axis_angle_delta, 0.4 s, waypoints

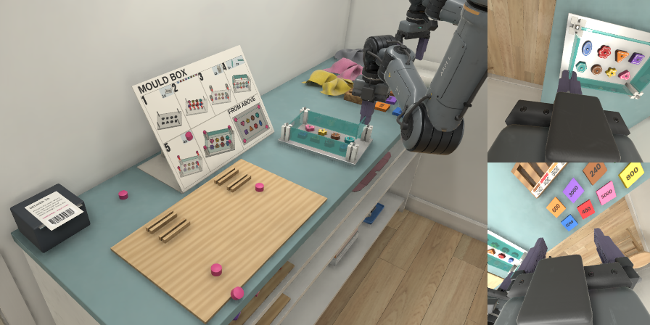R 619 -169 197, 0 0 -100, 0 -100 0, 94. L 429 123 111, -1 0 -100, 81 59 0, 3. Base. Camera -388 844 655, 76 -31 -57, -37 -93 1

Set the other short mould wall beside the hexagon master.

right position: 0.0 0.0 0.0
left position: 0.0 -0.1 -0.8; rotation: -0.22 -0.90 -0.37 0.1; gripper: 0.0
base: 0.0 0.0 0.0
